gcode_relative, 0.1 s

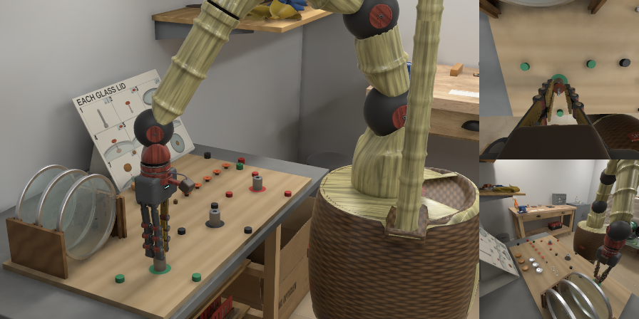R 493 253 71, 0 0 -100, -17 -99 0, 23. Base. Camera -52 1391 772, 28 -89 -37, -95 -30 1

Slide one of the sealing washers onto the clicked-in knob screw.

G91 G1 X0.0 Y0.0 Z0.0 A0.0 B0.0 C0.0 S35.4
